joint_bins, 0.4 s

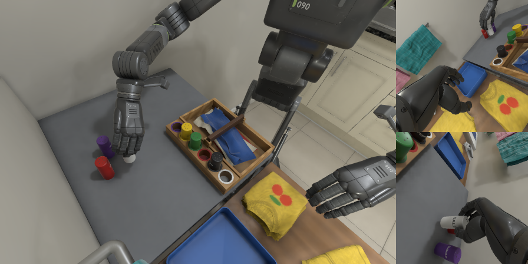R joints 37 40 -33 77 57 -51 -49, 592 -323 108, 34 -26 -91, 60 80 -1, 30, tips 15 27 124, 21 71 125, 4 72 125, -12 67 121, -27 69 109. L joints 55 54 -63 101 73 -45 -4, 510 179 193, 12 -12 -99, -69 70 -17, 55, tips 15 -12 124, 21 -82 125, 4 -82 125, -13 -83 122, -27 -85 109. Torso joints 396. Base. Camera 810 -18 608, -58 -24 -78, -47 88 8

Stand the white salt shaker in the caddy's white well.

129 113 123 153 81 112 187 41 128 128 128 128 128 128 128 128 128 128 128 128 128 128 128 128 128 128 128 128 128 128 147 128 128 128 128 128 128 128 128 128 128 128 128 128 128 128 128 128 128 128
